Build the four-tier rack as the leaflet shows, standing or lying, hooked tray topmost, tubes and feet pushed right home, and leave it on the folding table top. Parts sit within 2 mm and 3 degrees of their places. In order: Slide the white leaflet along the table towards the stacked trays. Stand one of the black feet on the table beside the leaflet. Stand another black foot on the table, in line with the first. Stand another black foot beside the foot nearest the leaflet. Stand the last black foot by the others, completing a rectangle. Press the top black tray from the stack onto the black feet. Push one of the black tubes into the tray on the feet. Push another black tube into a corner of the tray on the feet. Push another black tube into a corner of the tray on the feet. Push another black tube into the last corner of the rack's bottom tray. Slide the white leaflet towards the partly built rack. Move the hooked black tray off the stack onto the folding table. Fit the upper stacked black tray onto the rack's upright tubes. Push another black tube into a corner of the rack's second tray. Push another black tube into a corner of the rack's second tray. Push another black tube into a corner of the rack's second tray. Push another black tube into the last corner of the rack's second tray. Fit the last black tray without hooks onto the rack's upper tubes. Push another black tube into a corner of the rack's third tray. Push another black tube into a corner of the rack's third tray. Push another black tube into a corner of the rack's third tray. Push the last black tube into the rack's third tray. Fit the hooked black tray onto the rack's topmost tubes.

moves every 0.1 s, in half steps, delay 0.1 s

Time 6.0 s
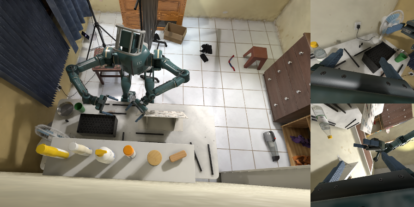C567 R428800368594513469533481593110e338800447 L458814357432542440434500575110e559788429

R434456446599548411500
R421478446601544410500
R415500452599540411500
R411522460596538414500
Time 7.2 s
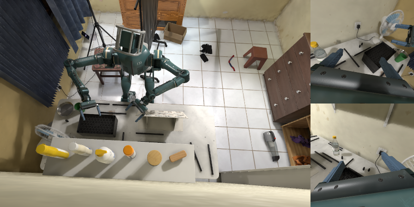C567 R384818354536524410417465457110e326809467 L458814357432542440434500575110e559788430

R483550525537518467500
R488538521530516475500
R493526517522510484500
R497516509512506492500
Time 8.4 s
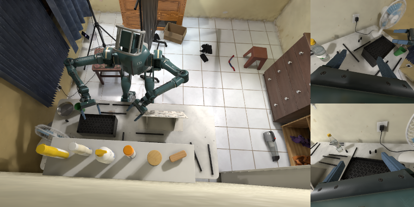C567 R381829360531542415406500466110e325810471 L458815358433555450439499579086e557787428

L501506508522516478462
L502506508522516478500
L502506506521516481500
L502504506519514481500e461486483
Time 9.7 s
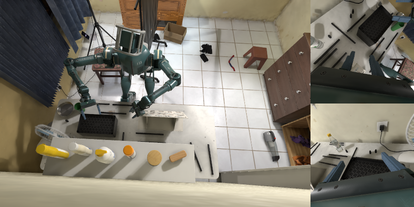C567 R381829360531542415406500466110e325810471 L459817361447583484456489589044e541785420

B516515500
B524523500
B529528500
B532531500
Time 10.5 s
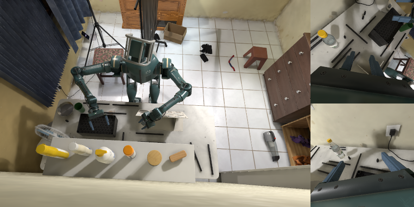C567 R400829337531542415406500466110e343810449 L479817337447583484456489589044e560785399

B512512500
B505504500
hold
hold
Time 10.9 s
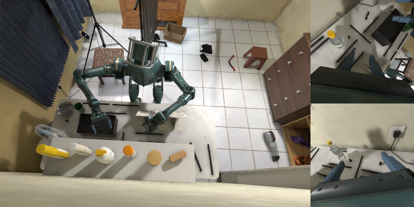C567 R405829333531542415406500466110e349810443 L483817332446583484456489589044e565785392

hold
hold
hold
R500500500500500500460
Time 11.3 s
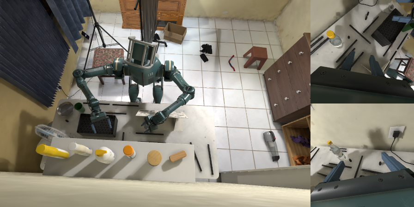C567 R404829333531542415406500466110e348810443 L483817333447583484456489589044e565785393

R500494500500500500460 L501500508506508498500
R500488500500500500460 L503500516511516496500
R500484500500500500460 L504498524518520496500
R500482500500500500460 L506498532520524496500
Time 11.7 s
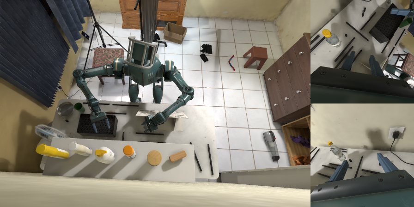C567 R404827333531542415406500466083e348810443 L483817335447585493463484592044e563786392

R500482500500500500466 L507498535519526494500
R500482500 L506498538521526493500
R500480500 L506500538521526493500
R500480500 L506502538521526493500
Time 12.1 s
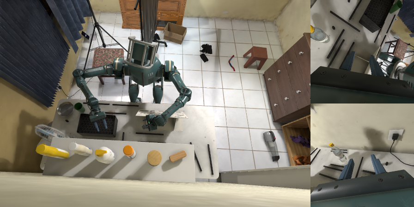C567 R404823333531542415406500466047e348809443 L485817343452586516480471594044e559787389

R500480500 L507504540521524493500e477502493
R500482500 L505506541519524494500e479502494
R503482501 L502510539518524496500e483508493
R500484500 L499514536518520496500
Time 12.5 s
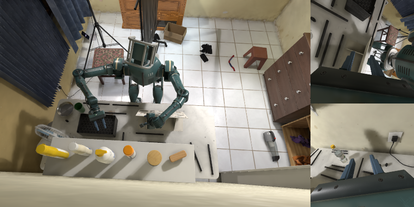C567 R404819333531542415406500466044e349808442 L486818352461584537496458591044e554788388

R500488500 L497518530513516496500
R500492500 L497518522508510498500
L497512511504506499500
R500498500 L497506505502502499500
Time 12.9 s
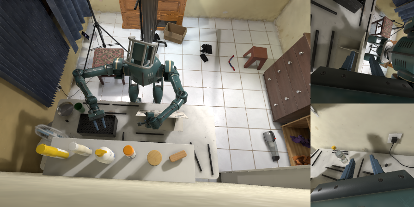C567 R404817333531542415406500466044e349807442 L485821358467581548504451587044e552791386

hold
hold
hold
L494522513
L483544525
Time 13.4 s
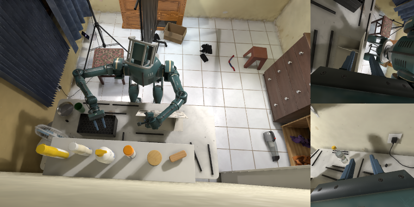C567 R404817333531542415406500466044e349807442 L485822358468581549505450586044e552791386

L480550530
L482544527500500500496e513512500
L488534521
L493520511500500500496
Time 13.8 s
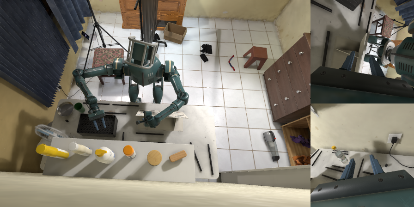C567 R404817333531542415406500466044e349807442 L481832364468581549505450586043e555795386

L497508505500500500496
L499502503
L500500500500500500496
hold
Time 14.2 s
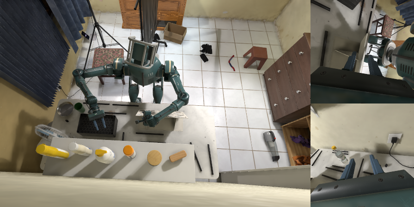C567 R404817333531542415406500466044e349807442 L480835366468581549505450586036e556796386

L500500500500500500496
hold
L500500500500500500496
hold
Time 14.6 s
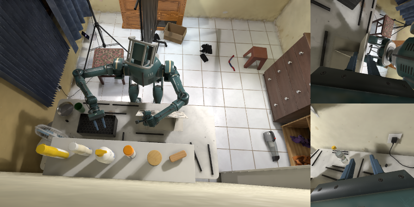C567 R404817333531542415406500466044e349807442 L480835366468581549505450586028e556796386

L500500500500500500496
hold
L500500500500500500496
hold
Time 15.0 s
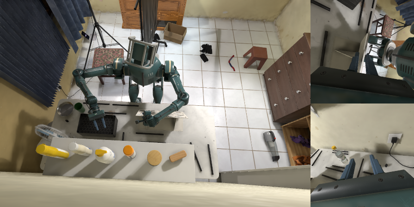C567 R404817333531542415406500466044e349807442 L480835366468581549505450586020e556796386

L500500500500500500496
hold
L500500500500500500497
hold
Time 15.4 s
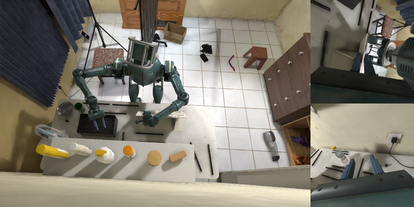C567 R404817333531542415406500466044e349807442 L480835366468581549505450586012e556796386

L500500500500500500497
hold
L500498500
hold
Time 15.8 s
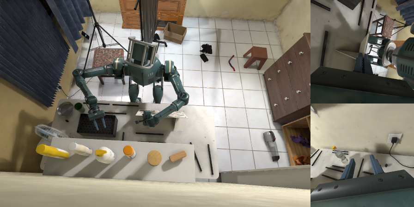C567 R404817333531542415406500466044e349807442 L480835366468581549505450587003e556796386

L500498500500500500497
hold
hold
L500500500500500500505
hold
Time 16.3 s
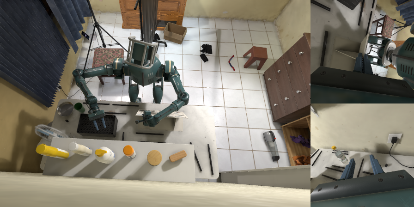C567 R404817333531542415406500466044e349807442 L480835366468581548505450587003e556796386

L492500501
L479498501
L458498501
L444500503
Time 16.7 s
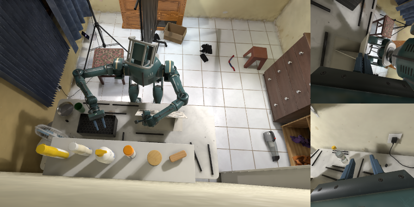C567 R404817333531542415406500466044e349807442 L478835366468581548505450587003e554796385

L434500503e442494491
L429500502e434494492
L432498503500500500500e436496496
L439500505
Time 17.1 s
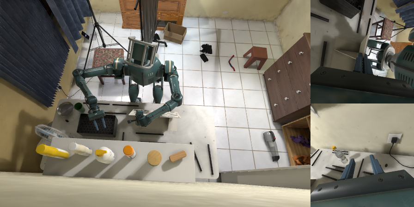C567 R404816333531542415406500466044e349807442 L464835366468582549505450587003e542796384

L457498504
L473498500
L487500500
hold
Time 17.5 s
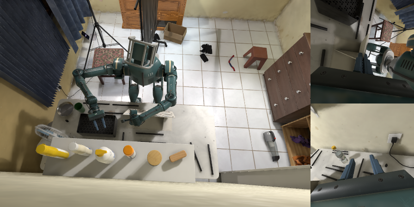C567 R404817333531542415406500466044e349807442 L454834367468582548505450587003e532796383

hold
L500498500502500499531
hold
hold
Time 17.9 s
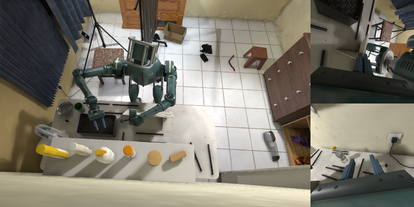C567 R404817333531542415406500466044e349807442 L454834367469581549505450586008e531796383

hold
hold
hold
hold
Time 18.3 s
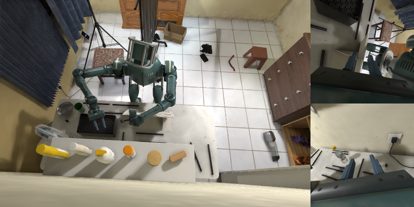C567 R404817333531542415406500466044e349807442 L454834367469581549505450586034e531796383

hold
R517518488505496503497 L514466479
R538540475510492505500 L527434462
R556558465513490506500 L532438470
R563566460513490508500 L534458489
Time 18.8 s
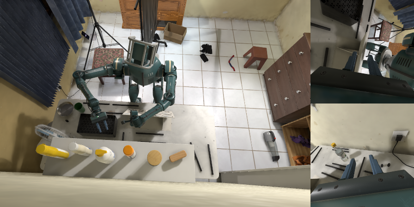C567 R410822329533547418407499462041e350807437 L457825362469581549505450586034e529794384

R566572457513490508500e540492428 L546470506e548478505
R566572457513490506500 L556476522e570478507
R568570457511492507500 L559482531e576484509
R566574457511492507500 L558488536e578490512
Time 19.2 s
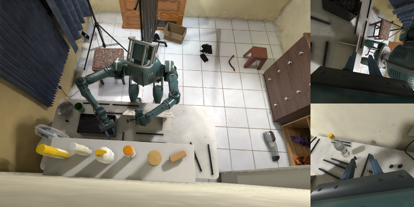C567 R424838319536557426411499455041e358806422 L468819364469581549505450586034e538789385

R564570458511490507500 L556494536500500500500e576494515
R565572460513490506500 L557494538e573496516
R565572460513492506500 L555494541e569498519
R563574460511492507500 L555496541e566500522
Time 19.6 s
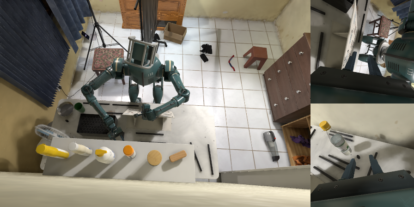C567 R438854310538565435414498449041e371809406 L480818373468581549505450587034e555788388

R561576461511490507500 L555498541e563502526
R557576462512492504500 L553498539e559504527
R553574468510492505500 L550500538e555504526
R544568473508492506500 L545500534
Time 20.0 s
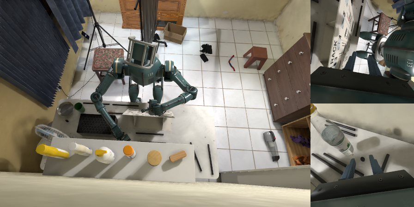C567 R452871301539573444418500443041e388817395 L492817382468581549505450587034e570788394

R527552481508494504500 L532500527
R512538492505498503500 L520500517
R505522496 L511500509
R501510497 L506500504
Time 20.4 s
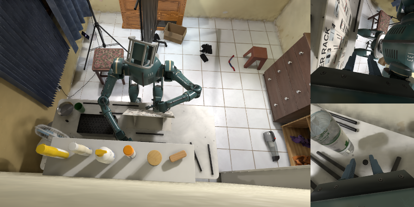C567 R457882298539577449420500440041e400824390 L499817387468581549505450586034e578789398

R499502498500500500500
L500498500
hold
L500500500
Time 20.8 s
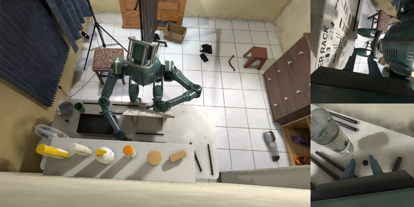C567 R457882297539577449420500440041e401825390 L499817387469581549505450586034e579789398

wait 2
R496518499
R491536499500500500493
R494540500
R498532501500500500494
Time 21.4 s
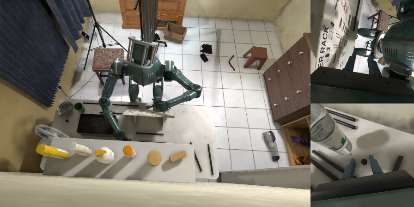C567 R456886297539577449420500440036e402828390 L499817387469581549505450586034e579789398

R500522500
R502516499
hold
hold
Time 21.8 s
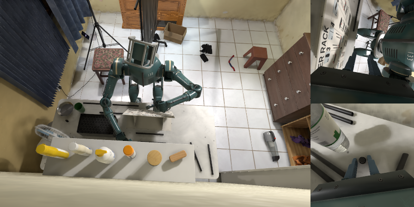C567 R456892297539577449420500440030e403831391 L499817387469581549505450586034e579789398

R498500501500500500470
hold
R500500500
hold
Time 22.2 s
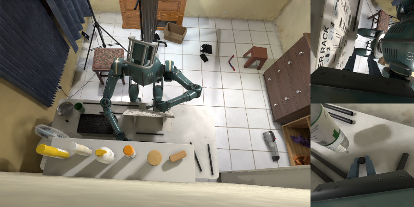C567 R456892297539577449420500440018e403831391 L499817387469581549505450586034e579789398

hold
hold
R500468500 L519496481497492499508
R498438501e480458498 L539494460495482497500
R486430515501502502500 L559498441492476496500
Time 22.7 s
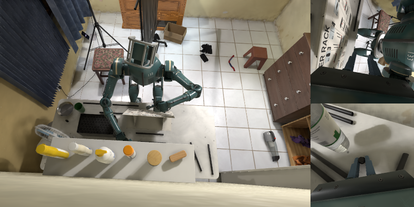C567 R456890297539577449420500440018e402830391 L501817385468582548503450587036e580789399

R473442534501506504500 L569504429492476496500e525502519
R458450552501508502500 L574510425494476496500e522504516
R448454565501508502500 L576514425494476496500e519510513
R443458571501508504500 L574522425494478496500e513512506
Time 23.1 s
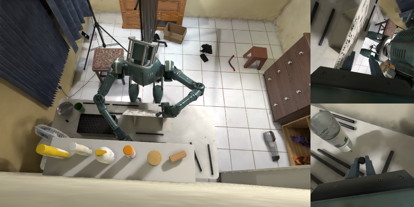C567 R450876304535577447418499443018e390818394 L515817371462585537485455588042e585790403

R441462572501510504500 L573528426494478494500
R440464574501510504500 L574534425494478494500
R441466576501508502500 L573538428492478496500
R441466576501508502500 L569544429492478496500
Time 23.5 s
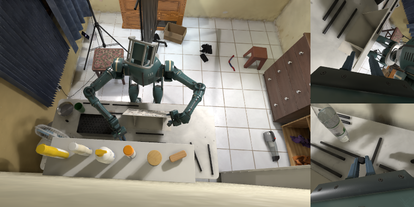C567 R438867320530578445414497449018e373809405 L532823354460587527469459586042e587794403

R440468574501510504500 L568546431494478496500
R445470569501510504500 L561548436494480496500e492512490
R450474560501508504500 L553546445494482496500e492512490
R462480546501506504500 L539536458494484496500e494508494
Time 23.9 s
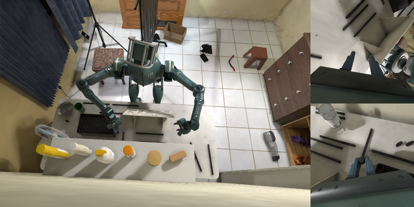C567 R426860337524578442411495456018e360806420 L547833339458589517454463581042e587797402

R473488532503506501500 L524528471495486497500e499508498
R485494518 L512514486
hold
R500500500
